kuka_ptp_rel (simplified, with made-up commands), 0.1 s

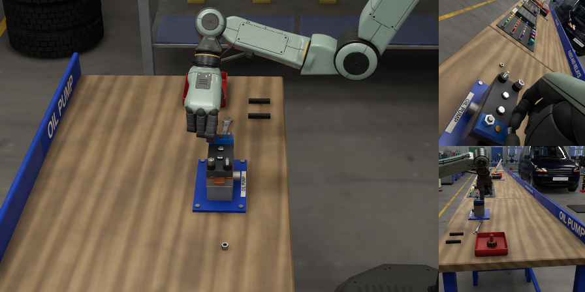R joints 7 19 86 38 -102 -81, 580 61 923, 0 0 -100, 12 99 0, 0, tips 22 42 128, 26 69 130, 8 52 85, -14 48 76. Torso joints 759. Base. Camera 471 1494 1859, 5 -83 -56, -100 -5 -2

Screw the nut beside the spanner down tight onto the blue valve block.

PTP_REL {A1 0.13, A2 -1.47, A3 2.15, A4 -0.46, A5 2.09, A6 3.83}
SET_middle({middle_x 0.0, middle_y 0.0, middle_z -1.3})
